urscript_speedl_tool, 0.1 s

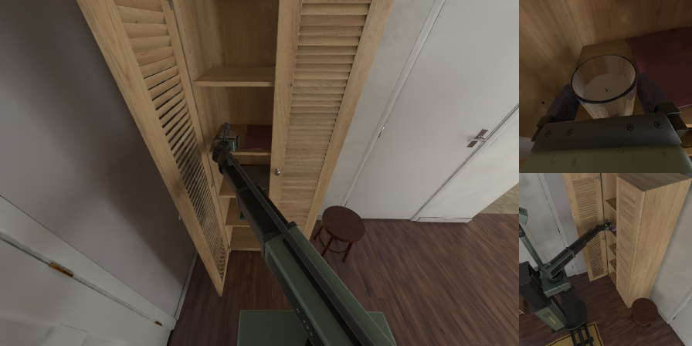R -166 450 809, 2 16 99, 100 0 -2, 93. Camera 1627, 0 64 77, 100 0 0

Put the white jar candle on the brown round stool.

speedl(in_tool([0.003, 0.003, 0.031, 0.00, 0.00, 0.00]), a=5)
rq_move(3)
